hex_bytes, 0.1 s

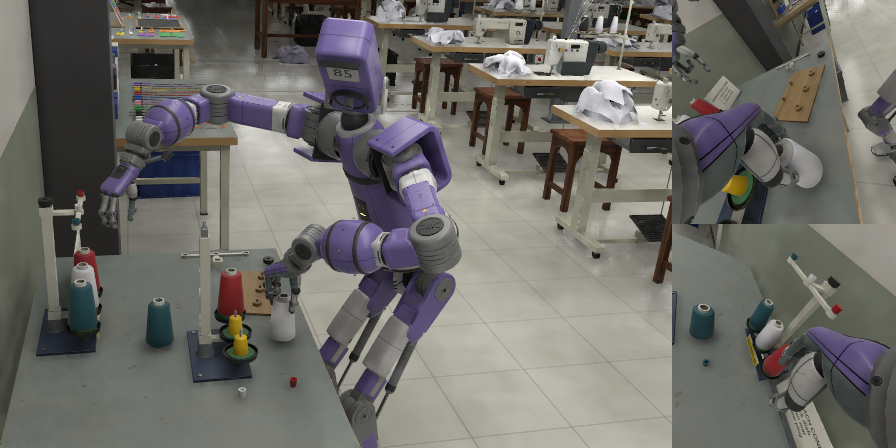R -499 763 1865, 0 100 0, -51 0 -86, 47, tips 15 16 125, 24 78 126, 7 78 125, -10 40 66. L -75 884 1693, 0 100 0, 69 0 -72, 43, tips 15 -16 125, 24 -74 125, 6 -75 125, -10 -40 60. Base. Camera 985, 2 37 93, 100 -6 0

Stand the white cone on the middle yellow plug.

8AC8A48268008008004517FF7F38008008138018008148018008008007DA81679B7FC802770B47800800800800800800800800800800800800800800800
